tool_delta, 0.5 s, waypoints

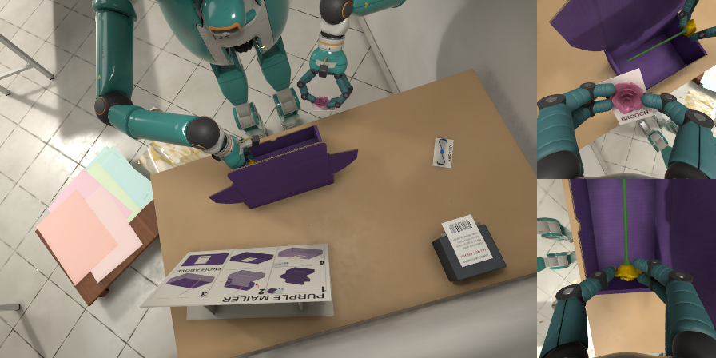R -211 884 350, 24 97 4, 25 -2 -97, 27, tips 0 -24 145, 12 17 146, -12 22 146. L -6 808 474, -18 83 -53, -95 -2 31, 34, tips 0 28 130, 12 -21 131, -12 -25 131. Base. Camera 1022, -17 93 32, 98 18 0

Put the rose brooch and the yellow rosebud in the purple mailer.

R494514500503496499485t500504499i500498500m500497499 L457474518505491496485t500497499i500502499m500503499 B500500500
